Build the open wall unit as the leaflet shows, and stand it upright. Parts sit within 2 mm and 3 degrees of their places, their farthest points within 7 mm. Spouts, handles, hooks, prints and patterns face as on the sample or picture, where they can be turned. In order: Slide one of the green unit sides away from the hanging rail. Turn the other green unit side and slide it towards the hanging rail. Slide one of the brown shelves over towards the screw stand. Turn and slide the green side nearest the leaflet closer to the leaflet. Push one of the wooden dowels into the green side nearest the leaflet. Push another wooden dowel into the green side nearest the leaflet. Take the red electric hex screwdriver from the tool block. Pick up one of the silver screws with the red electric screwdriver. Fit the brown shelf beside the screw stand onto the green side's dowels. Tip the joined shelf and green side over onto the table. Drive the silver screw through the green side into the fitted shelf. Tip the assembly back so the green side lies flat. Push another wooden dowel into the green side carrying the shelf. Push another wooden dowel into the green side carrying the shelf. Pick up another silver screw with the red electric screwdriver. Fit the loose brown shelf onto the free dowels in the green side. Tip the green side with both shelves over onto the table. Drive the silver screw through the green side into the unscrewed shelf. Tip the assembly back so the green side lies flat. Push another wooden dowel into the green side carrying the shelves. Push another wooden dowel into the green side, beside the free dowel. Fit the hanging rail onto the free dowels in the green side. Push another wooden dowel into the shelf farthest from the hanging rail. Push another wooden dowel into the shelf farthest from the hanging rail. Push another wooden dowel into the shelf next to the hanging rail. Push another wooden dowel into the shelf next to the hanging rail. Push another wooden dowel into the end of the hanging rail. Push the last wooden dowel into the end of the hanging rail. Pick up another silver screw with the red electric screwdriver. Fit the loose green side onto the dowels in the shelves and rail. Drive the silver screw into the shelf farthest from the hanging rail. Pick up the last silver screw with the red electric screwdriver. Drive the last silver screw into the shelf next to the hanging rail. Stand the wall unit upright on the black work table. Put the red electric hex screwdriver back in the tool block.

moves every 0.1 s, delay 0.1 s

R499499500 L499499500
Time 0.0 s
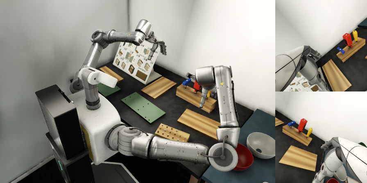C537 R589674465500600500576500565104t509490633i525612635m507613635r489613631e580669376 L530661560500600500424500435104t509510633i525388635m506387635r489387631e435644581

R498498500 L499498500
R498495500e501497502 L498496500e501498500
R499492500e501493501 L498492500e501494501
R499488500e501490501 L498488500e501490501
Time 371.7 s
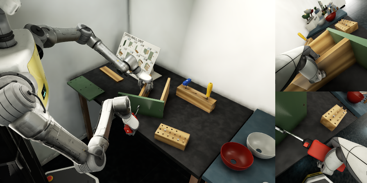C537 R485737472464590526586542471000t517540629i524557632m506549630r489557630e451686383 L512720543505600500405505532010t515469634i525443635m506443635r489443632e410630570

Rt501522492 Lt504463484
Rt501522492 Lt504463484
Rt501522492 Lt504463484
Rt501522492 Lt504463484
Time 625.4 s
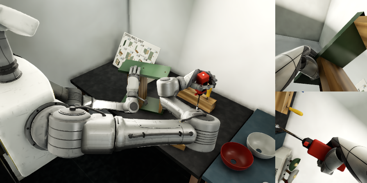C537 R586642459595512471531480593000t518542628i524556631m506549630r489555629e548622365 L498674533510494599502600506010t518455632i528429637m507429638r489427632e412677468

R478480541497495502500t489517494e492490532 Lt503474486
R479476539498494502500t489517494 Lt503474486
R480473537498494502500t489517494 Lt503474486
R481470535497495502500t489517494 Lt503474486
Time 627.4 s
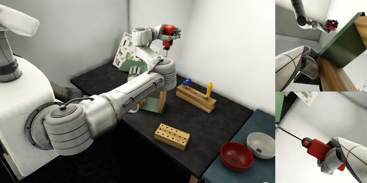C537 R552613525599514499502496600000t518542628i525556631m506550630r489556629e521602415 L498674533510494599503600506010t518455632i528429637m507429638r489428632e411677468

R499501500t489516495 Lt503474486
Rt489516495i498491497 Lt503474486
Rt490517495r500499500 Lt503474486
Rt490517494 Lt503474486
Rt490517494i498490496 Lt503474486
Rt490517494 Lt503474486
R501500500t489516495 Lt503474486
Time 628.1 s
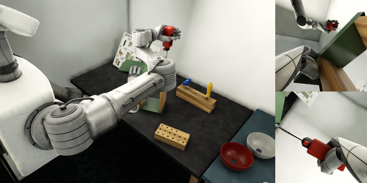C537 R552613525599514499502496600000t518542628i524556632m506550630r489556629e521603415 L498674533510494599503600506010t518455632i528429637m507429638r489428632e411677468

Rt489516494r500498499 Lt503474486
Rt489516494 Lt503474486
Rt489516494 Lt503474486
Rt489516495i498490496r500499500 Lt503474486
Rt489516495 Lt503474486
Rt489516495 Lt503474486
Rt490517494 Lt503474486
Rt490517494 Lt503474486
Rt490517494 Lt503474486
Rt490516495 Lt503474486
Rt489516495 Lt503474486
Rt490516495 Lt503474486
R498501499t490517494 Lt503474486
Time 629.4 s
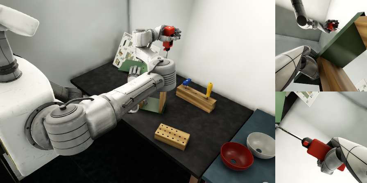C537 R552614525599514499502496600000t518542629i524556631m506549630r489556629e521603415 L498674533510494599503600506010t518455632i528429637m507429638r489428632e411677468

R498503498500500500500t490517494 Lt503474486
R500504499t490517494 Lt503474486
R502504501t490516495 Lt503474486
R502503502t490516495 Lt503474486
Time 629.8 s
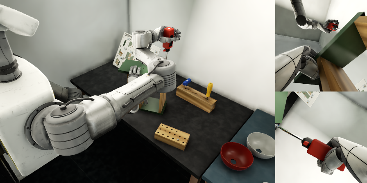C537 R552615525599514499502496600000t518542628i524556631m506550630r489556629e521604415 L498674533510494599503600506010t518455632i528429637m507429638r489428632e411677468

R501503501500500500500t490516494 Lt503474486
R500503500t490517494 Lt503474486
R500502500t490516494 Lt503474486
R499502500t489516495r500498499 Lt503474486
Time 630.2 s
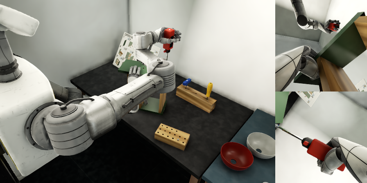C537 R552617525599513499502496600000t518543628i524556631m506550630r489556629e520605416 L498674533510494599503600506010t518455632i528429637m507429638r489428632e411677468

R499502499t490516495 Lt503474486
Rt490516495 Lt503474486
Rt490517494r500499500 Lt503474486
Rt490517494 Lt503474486
Rt490517494 Lt503474486
R500499500t490516495 Lt503474486
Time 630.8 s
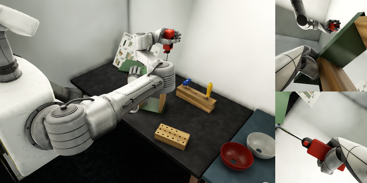C537 R552617525599513499502496600000t518542628i524556631m506550630r489556629e520606416 L498674533510494599503600506010t518455632i528429637m507429638r489428632e411677468

R500500500t490516495 Lt503474486
R500501501t490516495 Lt503474486
R500502500t490517494 Lt503474486
R499502500t490517494 Lt503474486
R499502500t490517494 Lt503474486
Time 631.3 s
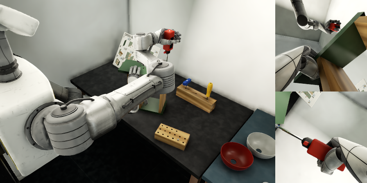C537 R553618526599513499502496600000t518542628i524556631m506550630r489556629e520606416 L498674533510494599503600506010t518455632i528429637m507429638r489428632e411677468

R500503500t490516495 Lt503474486
R500503499t490516495 Lt503474486
R500503499t490516495 Lt503474486
R499503499t490517494 Lt503474486
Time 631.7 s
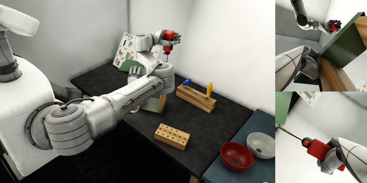C537 R553620526599513499502496600000t518542629i524556631m506549630r489556629e520607416 L498674533510494599503600506010t518455632i528429637m507429638r489428632e411677468

R499503500t490517494 Lt503474486
R500502500t490517494i498490496 Lt503474486
Rt490516495 Lt503474486
Rt490516495i498489496 Lt503474486
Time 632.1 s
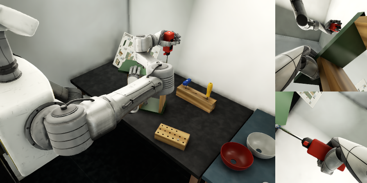C537 R553621526599513499502496600000t518542628i524556631m506550630r489556629e520608416 L498674533510494599503600506010t518455632i528430637m507429638r489428632e412677468

Rt490516494i499489495 Lt503474486
Rt490517494 Lt503474486
R499503500t490517495 Lt503474486
R499505500t490516495i498492497r500498499 Lt503474486
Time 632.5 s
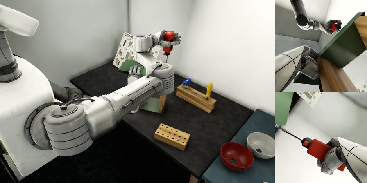C537 R553621526599514499502496600000t518542629i525554630m506549630r489556629e520608416 L498674533510494599503600506010t518455632i528430637m507429638r489428632e412677468

R500506500t490517494i498493498 Lt503474486
R500507500t490517494 Lt503474486
Rt490517494i498490496r500499500 Lt503474486
Rt490517494 Lt503474486
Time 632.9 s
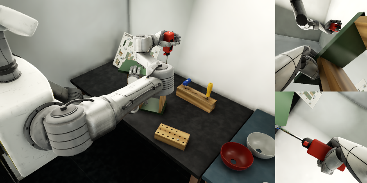C537 R552621525599515499501496600000t518542628i524556631m506549630r489555629e520608416 L498674533510494599502600506010t518455632i528430637m507429638r489428632e412677468

R500507500t490516494 Lt503474486
Rt490516495 Lt503474486
Rt490516495i499489496 Lt503474486
Rt490516495 Lt503474486
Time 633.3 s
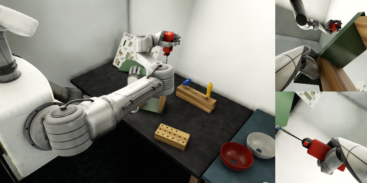C537 R552622525599515499501496600000t518542629i523555631m506549630r489556629e520608416 L498674533510494599502600506010t518455632i528430637m507429638r489428632e412677468

Rt490517494i499490496 Lt503474486
R500507500t490517494 Lt503474486
Rt490517494 Lt503474486
Rt490517494i498491496 Lt503474486
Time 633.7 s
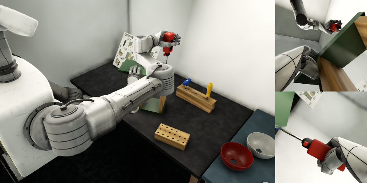C537 R552622525599515500501496600000t518542629i524555631m506549630r489556629e520609416 L498674533510494599502600506010t518455632i528430637m507429638r489428632e412677468

Rt490517494 Lt503474486
Rt490517495 Lt503474486
R500507500t490516495 Lt503474486
Rt490517494 Lt503474486
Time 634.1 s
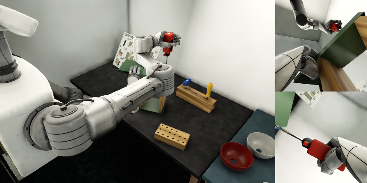C537 R552622525599515500501496600000t518542629i524555631m506549630r489556629e520609415 L498674533510494599502600506010t518455632i528430637m507429638r489428632e412677468

Rt490517494 Lt503474486
Rt490517494 Lt503474486
R500507501t490517494 Lt503474486
Rt490517494r500498499 Lt503474486
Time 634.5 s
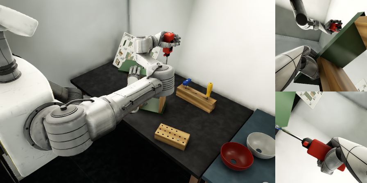C537 R552623525599515500501496600000t518542629i524555631m506549630r489556629e520609415 L498674533510494599502600506010t518455632i528430637m507429638r489428632e412677468

Rt490517494 Lt503474486
Rt490517494 Lt503474486
Rt490517494r500499500 Lt503474486
Rt490517494 Lt503474486
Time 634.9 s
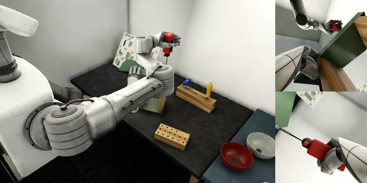C537 R552623526599515500501496600000t518542629i524555631m506549630r489555629e520609416 L498674533510494599502600506010t518455632i528430637m507429638r489428632e412677468

Rt490517494 Lt503474486
Rt490517494 Lt503474486
Rt490517494r500498499 Lt503474486
Rt490517494 Lt503474486
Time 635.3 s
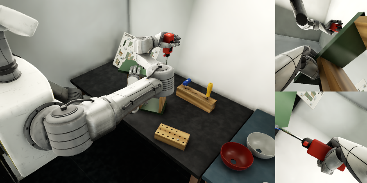C537 R552623526599515500500496600000t518542629i524555631m506549630r489556629e520609415 L498674533510494599503600506010t518455632i528430637m507429638r489428632e412677468

Rt490517494 Lt503474486
Rt490517494r500499500 Lt503474486
Rt490517494 Lt503474486
Rt489517494 Lt503474486
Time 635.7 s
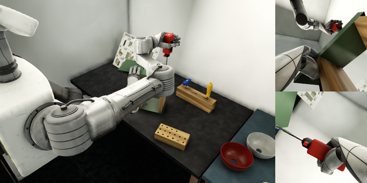C537 R552624526599515500500496600000t518542629i524555631m506549630r489555629e520609415 L498674533510494599503600506010t518455632i528430637m507429638r489428632e412677468

Rt489517494 Lt503474486
Rt489517494r500498499 Lt503474486
Rt489517494 Lt503474486
R500502499t489517494 Lt503474486
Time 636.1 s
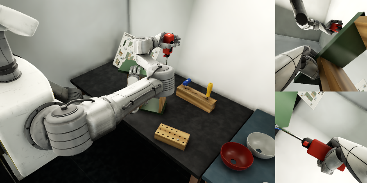C537 R552624526599514500500496600000t518542629i524555631m506549630r489555629e520609415 L498674533510494599503600506010t518455632i528430637m507429638r489428632e412677468

Rt489517494r500499500 Lt503474486
Rt489517494 Lt503474486
Rt489517494 Lt503474486
Rt489517494i499492497 Lt503474486
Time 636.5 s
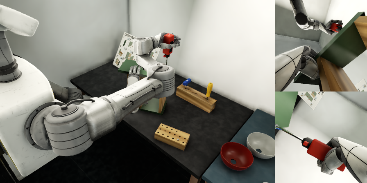C537 R553624526599514501500496600000t518542629i524555631m506549630r489556629e520610415 L498674533510494599503600506010t518455632i528430637m507429638r489428632e412677468

Rt489517494r500498499 Lt503474486
Rt489517494 Lt503474486
Rt489517494 Lt503474486
Rt489517494r500499500 Lt503474486
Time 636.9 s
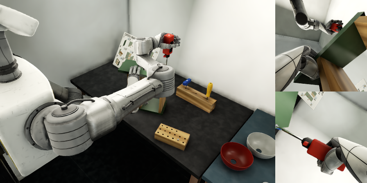C537 R553624526599514501500496600000t518542629i525555631m506549630r489555629e520610415 L498674533510494599503600506010t518455632i528430637m507429638r489428632e411677468

Rt489517494 Lt503474486
Rt489517494 Lt503474486
Rt489517494i498493498 Lt503474486
Rt489517494 Lt503474486
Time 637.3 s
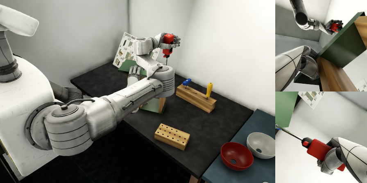C537 R553624526599514501500496600000t518542629i525555631m506549630r489556629e520610415 L498674533510494599503600506010t518455632i528430637m507429638r489428632e411677468

R500501500t489517494i498492497 Lt503474486
R500503500t489517494i498490496 Lt503474486
R500505500t489517494 Lt503474486
R500505500t489517494 Lt503474486
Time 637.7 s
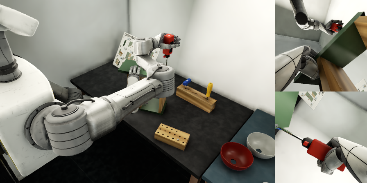C537 R553625526599514501500496600000t518542629i524556631m506549630r489556629e520610415 L497674533510494599502600506010t518455632i528430637m507429638r489428632e412677468

R501506500t489517494 Lt503474486
R501506500500502500500t489517494 Lt503474486
Rt489517494 Lt503474486
R500507500t489517494 Lt503474486
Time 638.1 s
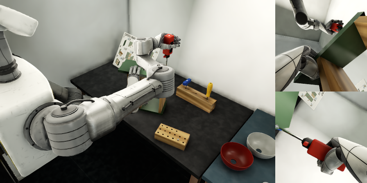C537 R553625526599515501500496600000t518542629i524556631m506549630r489556629e520610415 L497674533510494599502600506010t518455632i528430637m507429638r489428632e412677468

Rt489517494 Lt503474486
Rt489517494 Lt503474486
Rt489517494 Lt503474486
R500507500t489517494 Lt503474486
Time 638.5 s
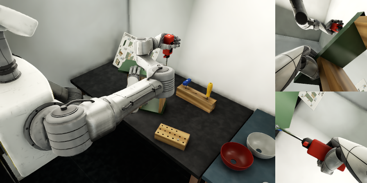C537 R553625526599516501499496600000t518542629i524556631m506549630r489556629e520610415 L497674533510494599502600506010t518455632i528430637m507429638r489428632e412677468

Rt489517494 Lt503474486
Rt489517494 Lt503474486
R500507501t489517494 Lt503474486
Rt489517494 Lt503474486
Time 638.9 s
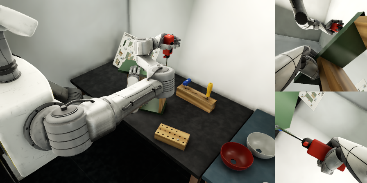C537 R553625526599516501499496600000t518542629i524556631m506549630r489556629e520610415 L497674533510494599502600506010t518455632i528430637m507429638r489428632e412677468

R500507500t489517494 Lt503474486
Rt489517494 Lt503474486
Rt489517494 Lt503474486
R500507500t489517494 Lt503474486
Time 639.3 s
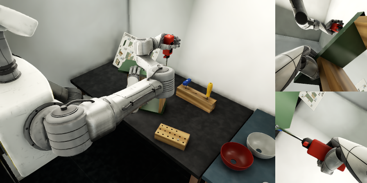C537 R553626526599516501499496600000t518542629i524556631m506549630r489556629e520611415 L497674533510494599502600506010t518455632i528430637m507429638r489428632e412677468

Rt489517494 Lt503474486
R500507500t489517494 Lt503474486
Rt489517494 Lt503474486
R500507500t489517494 Lt503474486
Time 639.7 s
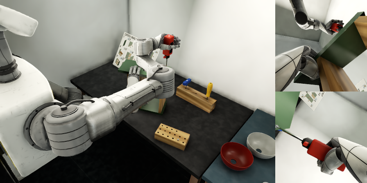C537 R553626526599516501499496600000t518542629i524556631m506549630r489556629e520611415 L497674533510494599502600506010t518455632i528430637m507429638r489428632e412677468

Rt489517494 Lt503474486
R500507500t489517494 Lt503474486
Rt489517494 Lt503474486
R500508500t489517494 Lt503474486
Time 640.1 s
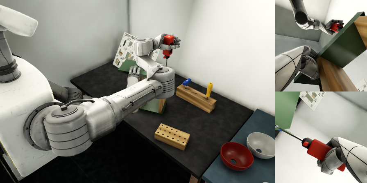C537 R553626526599516502499496600000t518542629i524556631m506549630r489555629e520611415 L497674533510494599502600506010t518455632i528430637m507429638r489428632e412677468

Rt489517494 Lt503474486
Rt489517494 Lt503474486
Rt489517494 Lt503474486
Rt489517494 Lt503474486
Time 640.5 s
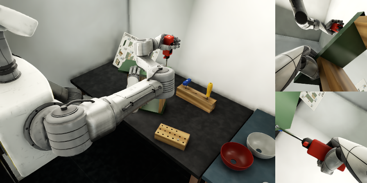C537 R553626526599516502499496600000t518542629i524556631m506549630r489555629e520611415 L497674533510494599502600506010t518455632i528430637m507429638r489428632e412677468

Rt489517494 Lt503474486
R500507500t489517494 Lt503474486
Rt489517494 Lt503474486
R500507500t489517494 Lt503474486
